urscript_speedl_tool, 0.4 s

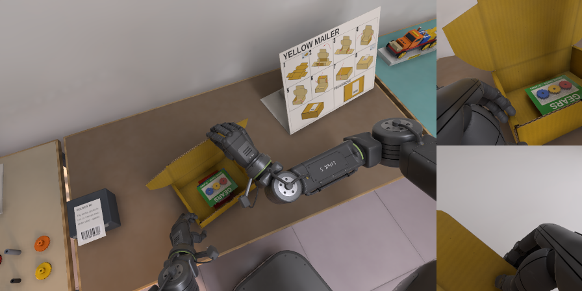R -28 517 294, -66 43 62, -32 -90 28, 3, tips 13 30 104, 17 47 106, 3 45 104, -11 42 102, -24 46 93. L -74 705 118, 39 87 31, 60 1 -80, 34, tips 13 -16 104, 18 -63 105, 3 -63 105, -11 -63 102, -23 -65 92. Base. Camera 793, -2 89 46, 100 3 0

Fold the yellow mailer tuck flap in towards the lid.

speedl(in_tool([0.005, -0.098, 0.005, -0.45, 0.00, -0.01]), a=5) # right
rq_move(255) # right
set_thumb([0.000, 0.000, 0.000]) # right
set_index([0.000, 0.000, 0.000]) # right
set_middle([0.000, 0.000, 0.000]) # right
set_ring([0.000, 0.000, 0.000]) # right
set_little([0.000, 0.000, 0.000]) # right
speedl(in_tool([0.000, 0.000, 0.000, 0.00, 0.00, 0.00]), a=5) # left
rq_move(147) # left
set_thumb([0.000, 0.000, 0.000]) # left
set_index([0.000, 0.000, 0.000]) # left
set_middle([0.000, 0.000, 0.000]) # left
set_ring([0.000, 0.000, 0.000]) # left
set_little([0.000, 0.000, 0.000]) # left
set_base([0.000, 0.000, 0.000])
